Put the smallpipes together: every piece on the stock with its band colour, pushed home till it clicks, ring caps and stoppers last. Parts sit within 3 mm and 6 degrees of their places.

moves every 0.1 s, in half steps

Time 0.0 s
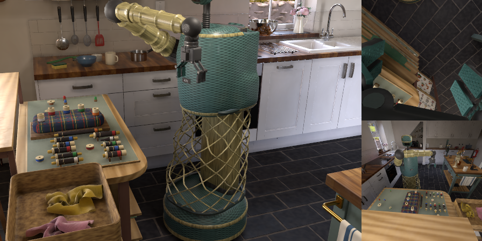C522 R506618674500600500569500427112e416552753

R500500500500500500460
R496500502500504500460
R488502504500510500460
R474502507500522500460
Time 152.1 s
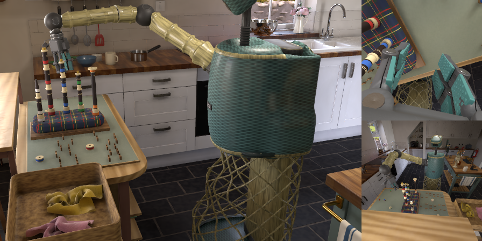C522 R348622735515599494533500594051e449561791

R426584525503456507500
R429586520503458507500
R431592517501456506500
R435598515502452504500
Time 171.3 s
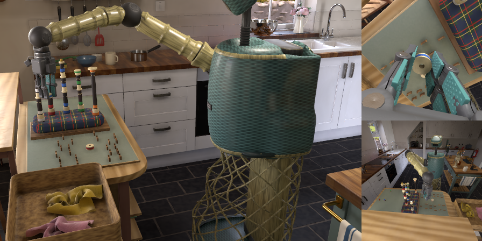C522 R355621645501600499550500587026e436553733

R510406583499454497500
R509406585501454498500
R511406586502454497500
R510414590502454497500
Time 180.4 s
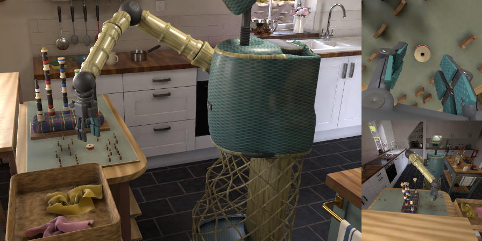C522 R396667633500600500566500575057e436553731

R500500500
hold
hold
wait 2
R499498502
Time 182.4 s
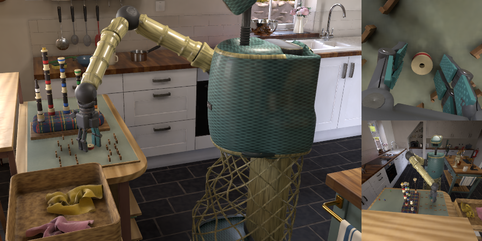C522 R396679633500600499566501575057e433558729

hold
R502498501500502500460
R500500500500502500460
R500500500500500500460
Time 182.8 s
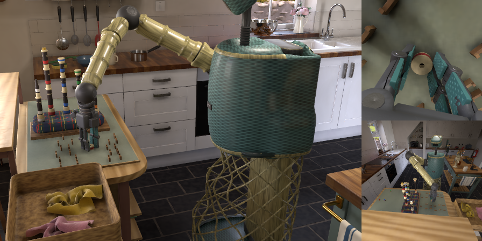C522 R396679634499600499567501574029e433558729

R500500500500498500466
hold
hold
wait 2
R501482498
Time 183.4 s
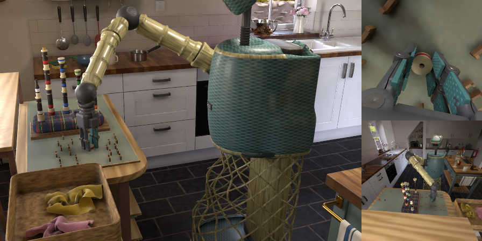C522 R396679634500600499566501575028e433558729

R500462500
R496432507
R490406512
R479394525
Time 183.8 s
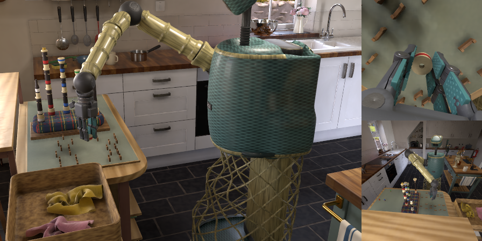C522 R395665635499600499566501575028e437552734

R470392535
R462394540
R462396540501500498500
R462396540
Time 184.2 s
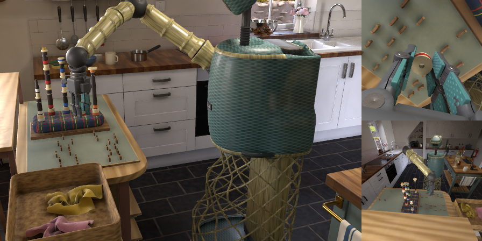C522 R388641643500600499566501575028e442545744

R461396541501500498500
R461396541
R460396543498502499500
R461394541
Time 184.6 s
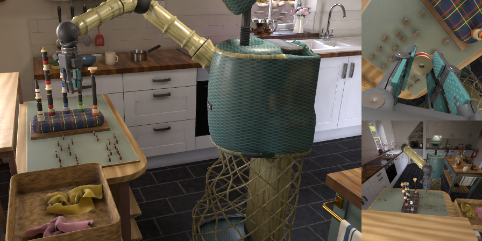C522 R379618653501600498567501575028e447540751

R464396541
R461394541
R461398541501500498500
R461396541
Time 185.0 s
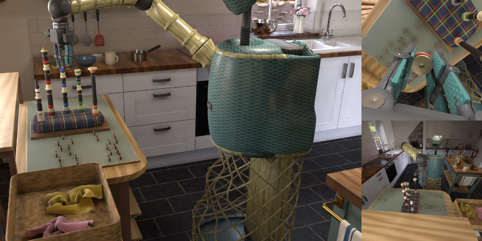C522 R370594662502600497567501575028e450537753

R459400545
R452410552500500500500
R443428561
R436458568501500498500
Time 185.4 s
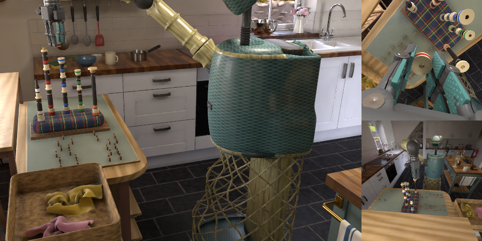C522 R360574674502600497566501575028e450536751

R438486565
R447500556
R459506545
R469512532
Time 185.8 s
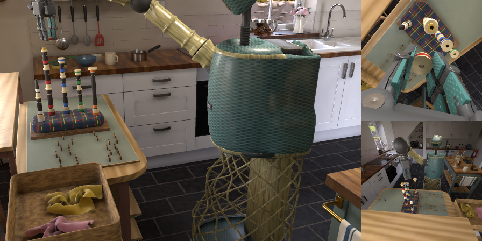C522 R349572686504600497566500575028e446540750

R477514523500500500500
R485514516
R489510510
R495506504
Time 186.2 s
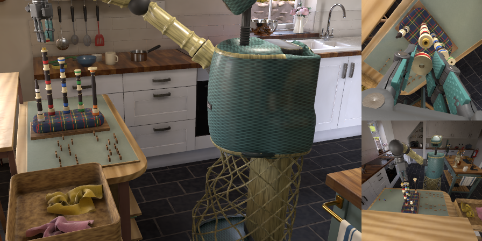C522 R344575692504600497566500575028e445543751

R499502502
hold
R500500500
hold
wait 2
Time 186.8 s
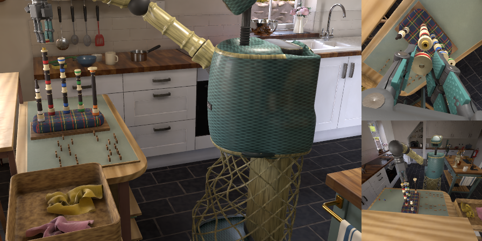C522 R344575692503600497566500575028e444543751

hold
R492506509
R482512517
R479520517
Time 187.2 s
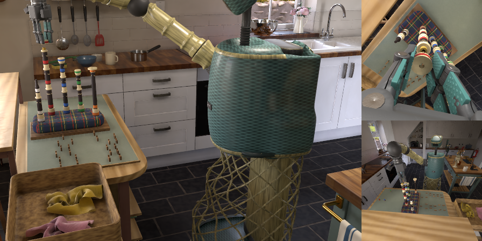C522 R341577694504600497566500575028e444544751

R484524513
R494518506
R500510500
R503508499
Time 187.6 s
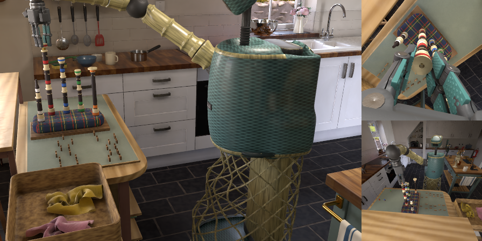C522 R340581696503600497566500575028e442546752

R503508499
R500506500
hold
hold
hold
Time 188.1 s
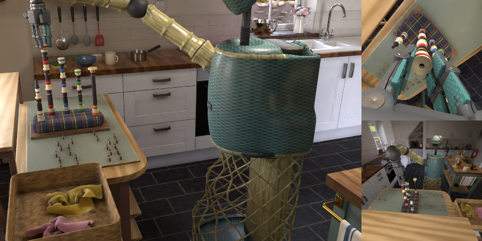C522 R340582696503600497566500575028e442546752

R501508498502500504500
R502518497506500506500
R502524497
R499528497
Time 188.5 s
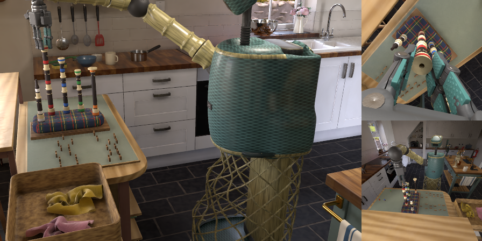C522 R340584695500600499567500575028e443545754

R498524499500500500500
hold
R496524499
hold
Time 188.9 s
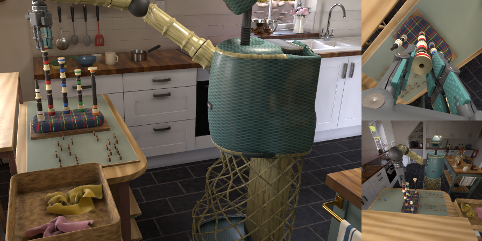C522 R341584695500600499567501575028e443545754

R496522499
R496510499
R497498501
R498496499
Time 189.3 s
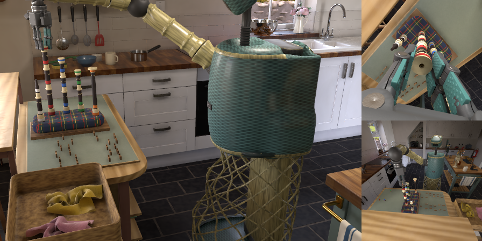C522 R340584695501600499567500575028e443546754

hold
hold
R501496498500500500516
hold
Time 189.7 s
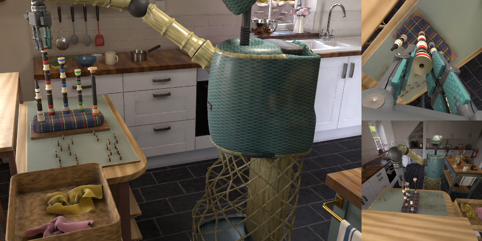C522 R340584695501600499567500575028e443546753

hold
hold
hold
hold
hold
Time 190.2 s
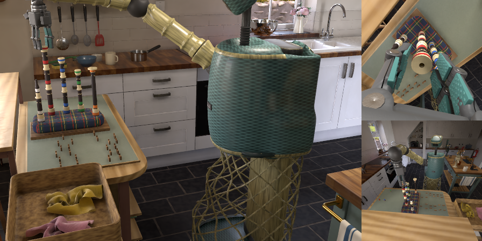C522 R340584695501600499567500575044e443545753

hold
R501482498500500500494
R504464505
R512454532
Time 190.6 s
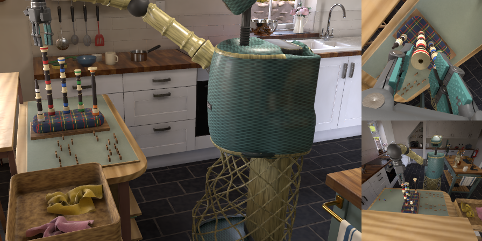C522 R340579696501600499566500575038e444544752

R522458565
R533478596
R537506611500500500500
R536532610
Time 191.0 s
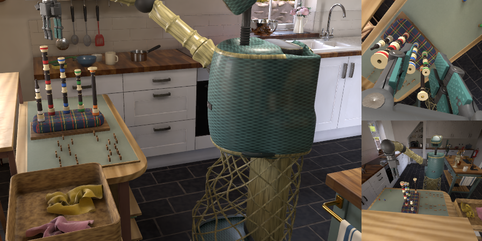C522 R348577718500600499566501575038e451542769

R536554602
R532572590
R529582586
R528588581
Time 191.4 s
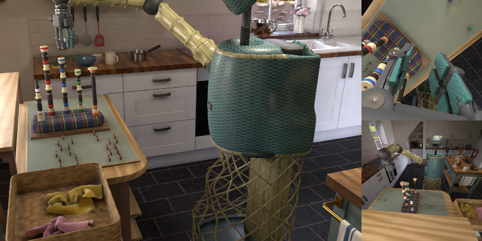C522 R354593738500600499566501575038e459547792

R528588578
R528588578502500501500
R528586578
R529590579
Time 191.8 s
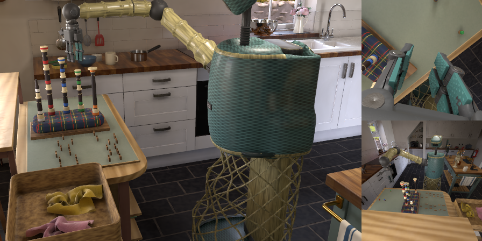C522 R360614756500600500566500575038e466556810

R527590580
R527590580
R528588578
R529588579
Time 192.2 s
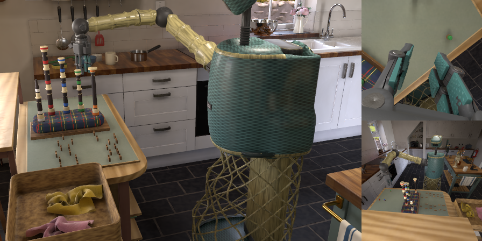C522 R365632772500600500567500575038e474567824

R528590578
R527594572
R522594565
R520586554e523554534
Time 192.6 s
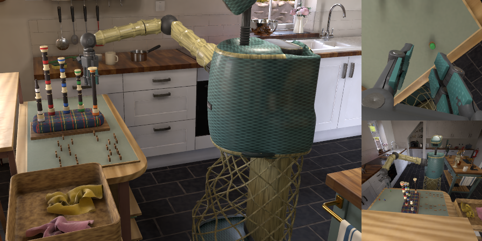C522 R371655790500600500567500575038e481580835

R515572539
R511548524
R505522511
R502506501
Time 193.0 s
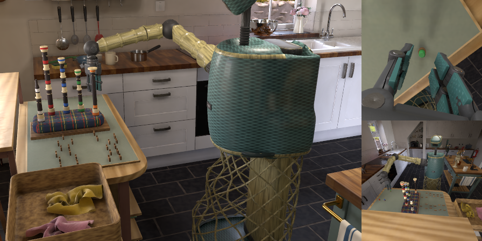C522 R373665795500600500566500575038e483586838

hold
hold
R502498497
hold
